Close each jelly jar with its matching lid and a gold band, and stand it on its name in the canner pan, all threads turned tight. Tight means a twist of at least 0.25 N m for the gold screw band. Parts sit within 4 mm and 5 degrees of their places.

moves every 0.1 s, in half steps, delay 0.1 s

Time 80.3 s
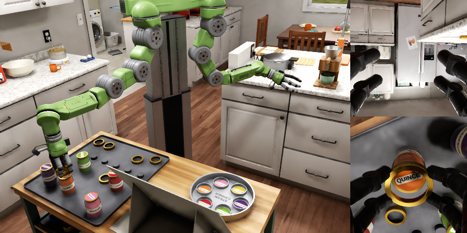C527 R375688508500600500438500579040t519473645i518528646m482528645r482473645e423622569 L675678676586535463540500592067t518542647i518458647m482458647r482542647e549656673

Ri502458480m502458480r502540482
Ri502458480m502458480r502540482
R502504502i502458480m502458480r502540482
R504512502i502458480m502458480r502540482
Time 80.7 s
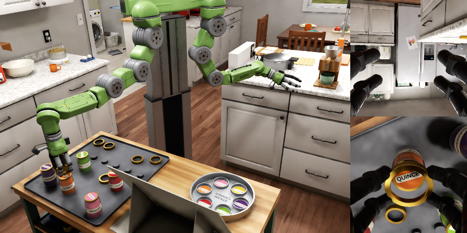C527 R375688508500600500438500579040t519473645i518528646m482528645r482473645e423622569 L675678676586534463540500592067t518542647i518458647m482458647r482542647e549656673

R504518504i502458480m502458480r502540482
R502518504i502458480m502458480r502540482
R500514504i502458480m502458480r502540482
R500510502i502458480m502458480r502540482
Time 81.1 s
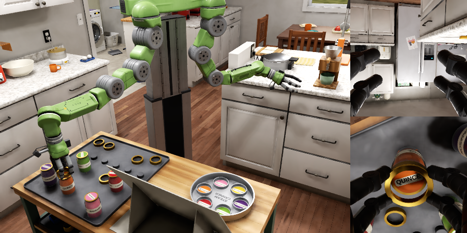C527 R376691508500600500438500579040t519473645i518528646m482528645r482473645e423623569 L675678676586535463540500592067t518542647i518458647m482458647r482542647e549656673

R500506502i502458480m502458480r502540482
Ri502458480m502458480r502540482
R500504502i502458480m502458480r502540482
R500508502i502458480m502458480r502540482
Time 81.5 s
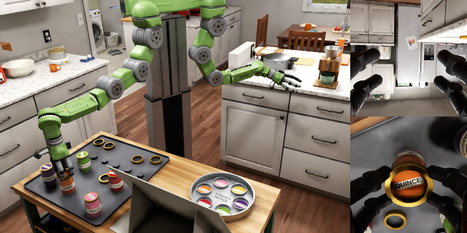C527 R375693508500600500438500579040t519473645i518528646m482528645r482473645e423624568 L675678676586535463540500592067t518542647i518458647m482458647r482542647e549656673

R500510502i502458480m502458480r502540482
Ri502458480m502458480r502540482
Ri502458480m502458480r502540482
Ri502458480m502458480r503540482
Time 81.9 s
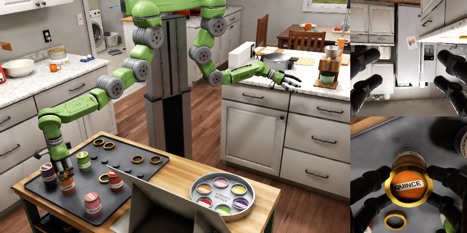C527 R375693508500600500438500579040t519473645i518528646m482528645r482473645e422624568 L675678677586535463540500592067t518542647i518458647m482458647r482542647e549656673

Ri503458480m502458480r503540482
R500504504i503458480m503458480r503540482
R500492504i503458480m503458480r503540482
R500478504i503458480m503458480r503540482
R500468502i503458480m503458480r503540482
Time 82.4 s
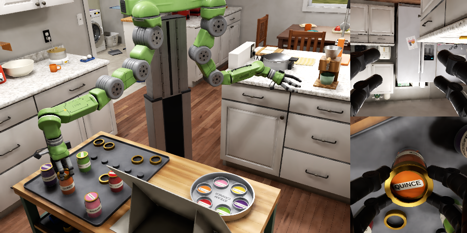C527 R375693508500600500438500579040t519473645i518528646m482528645r482473645e423623569 L675678676586535463540500592067t518542647i518458647m482458647r482542647e549656673

R502468502i503458480m503458480r503540482
Rt498528489i503458480m503458480r503540482
Ri503458480m503458480r503540482
Ri503458480m503458480r503540482
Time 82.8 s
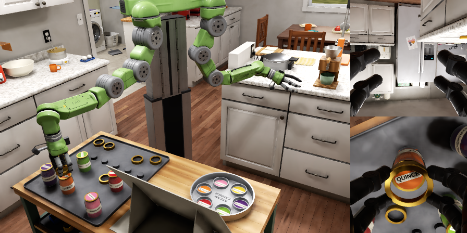C527 R375688508500600500438500579040t519473645i518528646m482528645r482473645e423622569 L675678676586535463540500592067t518542647i518458647m482458647r482542647e549656673

Ri503458480m503458480r503540482
R500500502i503458480m503458480r503540482
R502510502i503458480m503458480r503540482
R502516502i503458480m503458480r503540482
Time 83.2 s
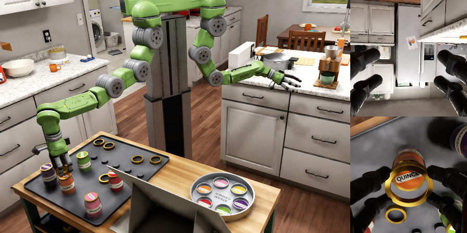C527 R375688508500600500438500579040t519473646i518528646m482528645r482473645e423622568 L675678676586534463540500592067t518542647i518458647m482458647r482542647e549656673

R502518502i503458480m503458480r503540482
R502514502i503458480m503458480r503540482
R502512502i503458480m503458480r503540482
R500506502i503458480m503458480r503540482
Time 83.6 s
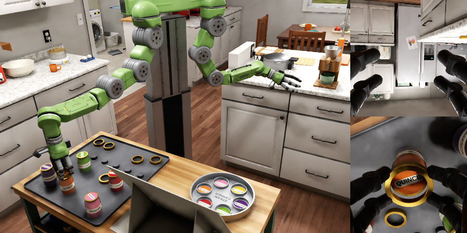C527 R376692508500600500438500579040t519473646i518528646m482528645r482473645e423624568 L675678676586535463540500592067t518542647i518458647m482458647r482542647e549656673

R500502504i503458480m503458480r503540482
R500502506i503458480m503458480r503540482
R500506504i503458480m503458480r503540482
R500506502i503458480m503458480r503540482
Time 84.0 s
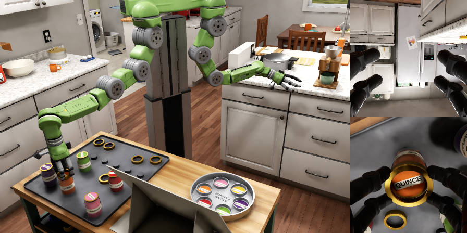C527 R375694508500600500438500579040t519473646i518528646m482528645r482473645e423624568 L675678676586535463540500592067t518542647i518458647m482458647r482542647e549656673

R500504502i503458480m503458480r503540482
Ri503458480m503458480r503540482
Ri503458480m503458480r503540482
Ri503458480m503458480r503540482
